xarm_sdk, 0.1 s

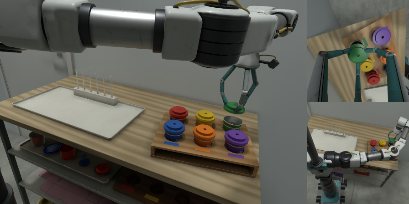R 435 -721 160, 0 0 -100, -55 84 0, 53, tips 0 -33 200, 28 16 199, -29 17 199. Base. Camera -289 -568 478, 88 19 -43, 23 -97 5
arm.set_servo_cartesian([434.7, -721.0, 160.3, 179.7, 0.1, -146.7])
arm.set_gripper_position(256)
arm.move_thumb(0.0, -32.6, 199.6)
arm.move_index(27.9, 16.0, 199.0)
arm.move_middle(-28.8, 17.0, 199.3)
base.move(0.0, 0.0, 0.0)

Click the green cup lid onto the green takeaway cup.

arm.set_servo_cartesian([434.7, -724.9, 156.5, 180.2, -0.2, -146.7])
arm.set_gripper_position(184)
arm.move_thumb(0.0, -29.9, 199.0)
arm.move_index(25.7, 14.8, 199.0)
arm.move_middle(-25.8, 15.0, 198.8)
base.move(0.1, 0.0, 0.0)
